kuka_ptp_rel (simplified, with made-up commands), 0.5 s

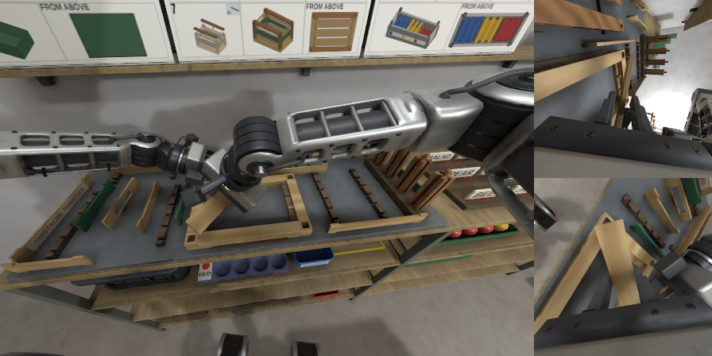R joints 95 9 -97 109 -108 59 -46, 367 129 111, 24 45 -86, 39 77 51, 39. L joints 95 60 -116 104 -17 35 -19, 443 111 108, 11 -90 -43, -23 -44 86, 26. Torso joints 410. Base. Camera 121 7 426, 71 6 -70, 8 -100 0

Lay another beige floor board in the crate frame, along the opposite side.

R: GRIP(29.0)
L: PTP_REL {A1 2.53, A2 5.04, A3 -0.06, A4 -0.59, A5 -1.39, A6 6.54, A7 0.78}
